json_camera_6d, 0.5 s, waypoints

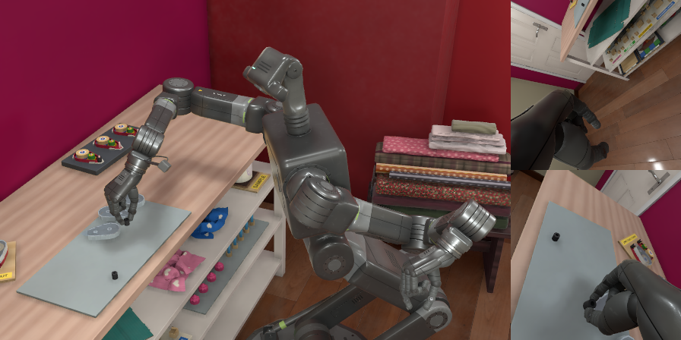R -352 132 1844, 1 86 51, -75 35 -56, 2, tips 15 34 124, 16 59 126, 7 43 67, -10 41 60, -21 41 54. L 358 295 1496, -3 99 12, 100 4 -9, 12, tips 15 -27 124, 16 -65 126, 7 -44 74, -10 -40 66, -21 -39 59. Base. Camera 1941, -1 -86 -51
{"right": {"position": [-0.352, 0.132, 1.844], "rotation": [0.662, 0.375, -0.649, -0.749, 0.347, -0.564], "gripper": 0.002, "thumb": [0.015, 0.034, 0.124], "index": [0.016, 0.059, 0.126], "middle": [0.007, 0.043, 0.067], "ring": [-0.010, 0.041, 0.060], "little": [-0.021, 0.041, 0.054]}, "left": {"position": [0.358, 0.295, 1.496], "rotation": [0.095, -0.112, 0.989, 0.995, 0.037, -0.092], "gripper": 0.012, "thumb": [0.015, -0.027, 0.124], "index": [0.016, -0.065, 0.126], "middle": [0.007, -0.044, 0.074], "ring": [-0.010, -0.040, 0.066], "little": [-0.021, -0.039, 0.059]}, "base": [0.000, 0.000, 0.000]}

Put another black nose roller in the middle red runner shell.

{"right": {"position": [-0.380, 0.064, 1.950], "rotation": [0.662, 0.373, -0.650, -0.749, 0.348, -0.564], "gripper": 0.000, "thumb": [0.016, 0.040, 0.123], "index": [0.017, 0.052, 0.124], "middle": [0.007, 0.044, 0.067], "ring": [-0.010, 0.042, 0.059], "little": [-0.021, 0.041, 0.054]}, "left": {"position": [0.358, 0.294, 1.497], "rotation": [0.096, -0.111, 0.989, 0.995, 0.037, -0.092], "gripper": 0.012, "thumb": [0.015, -0.028, 0.124], "index": [0.016, -0.065, 0.126], "middle": [0.007, -0.044, 0.073], "ring": [-0.010, -0.040, 0.066], "little": [-0.021, -0.039, 0.059]}, "base": [0.000, 0.000, 0.000]}
